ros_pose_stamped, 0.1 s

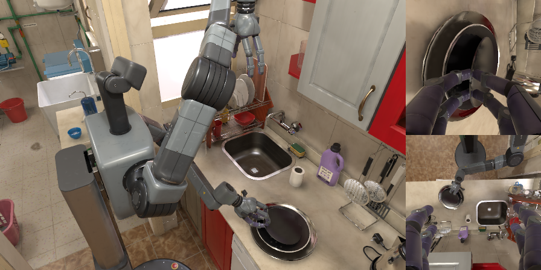R 533 42 783, 0 0 -100, 0 100 0, 151, tips 22 -87 176, 22 87 176, -22 87 176, -22 -87 176. L 572 -186 67, 62 -44 -66, 53 -38 75, 0, tips 22 7 175, 22 -9 175, -22 -9 175, -22 7 175. Camera -29 -740 1184, 36 71 -61, 89 -46 -2
right_pose: {position: {x: 0.5333, y: 0.0417, z: 0.7827}, orientation: {x: 0.000, y: 1.000, z: 0.000, w: 0.000}}
right_gripper: {position: 0.1513}
right_thumb: {thumb_x: 0.0221, thumb_y: -0.0874, thumb_z: 0.1760}
right_index: {index_x: 0.0221, index_y: 0.0872, index_z: 0.1761}
right_middle: {middle_x: -0.0221, middle_y: 0.0872, middle_z: 0.1761}
right_ring: {ring_x: -0.0221, ring_y: -0.0872, ring_z: 0.1761}
left_pose: {position: {x: 0.5717, y: -0.1858, z: 0.0667}, orientation: {x: 0.809, y: 0.416, z: 0.191, w: 0.367}}
left_gripper: {position: 0.0000}
left_thumb: {thumb_x: 0.0219, thumb_y: 0.0070, thumb_z: 0.1747}
left_index: {index_x: 0.0221, index_y: -0.0093, index_z: 0.1754}
left_middle: {middle_x: -0.0221, middle_y: -0.0090, middle_z: 0.1753}
left_ring: {ring_x: -0.0221, ring_y: 0.0071, ring_z: 0.1746}

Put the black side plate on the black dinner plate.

right_pose: {position: {x: 0.5336, y: 0.0416, z: 0.7827}, orientation: {x: 0.000, y: 1.000, z: 0.000, w: 0.000}}
left_pose: {position: {x: 0.5702, y: -0.1854, z: 0.0557}, orientation: {x: 0.823, y: 0.424, z: 0.173, w: 0.335}}
left_thumb: {thumb_x: 0.0221, thumb_y: -0.0132, thumb_z: 0.1634}
left_index: {index_x: 0.0221, index_y: 0.0203, index_z: 0.1597}
left_middle: {middle_x: -0.0221, middle_y: 0.0219, middle_z: 0.1577}
left_ring: {ring_x: -0.0221, ring_y: -0.0237, ring_z: 0.1555}
